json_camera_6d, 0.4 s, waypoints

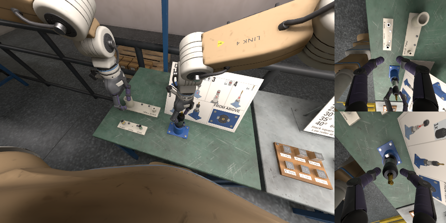R 63 22 510, 1 54 84, 72 -58 37, 44, tips 0 -30 146, 0 30 146. L -170 -38 464, 0 54 84, 19 -82 53, 28, tips 0 22 146, 0 -22 147. Base. Head 11 57. Camera 1451, 0 -54 -84
{"right": {"position": [0.063, 0.022, 0.510], "rotation": [-0.693, -0.602, 0.398, 0.721, -0.585, 0.372], "gripper": 0.044, "thumb": [0.000, -0.030, 0.146], "index": [0.000, 0.030, 0.146]}, "left": {"position": [-0.170, -0.038, 0.464], "rotation": [-0.982, -0.158, 0.106, 0.190, -0.824, 0.534], "gripper": 0.028, "thumb": [0.000, 0.022, 0.146], "index": [0.000, -0.022, 0.147]}, "base": [0.000, 0.000, 0.000], "head": [0.201, 0.993]}

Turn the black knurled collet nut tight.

{"right": {"position": [0.063, 0.021, 0.510], "rotation": [-0.677, -0.618, 0.399, 0.736, -0.573, 0.361], "gripper": 0.036, "thumb": [0.000, -0.026, 0.146], "index": [0.000, 0.026, 0.146]}, "left": {"position": [-0.170, -0.037, 0.464], "rotation": [-0.982, -0.158, 0.106, 0.190, -0.824, 0.535], "gripper": 0.028, "thumb": [0.000, 0.023, 0.146], "index": [0.000, -0.022, 0.147]}, "base": [0.000, 0.000, 0.000], "head": [0.199, 0.993]}
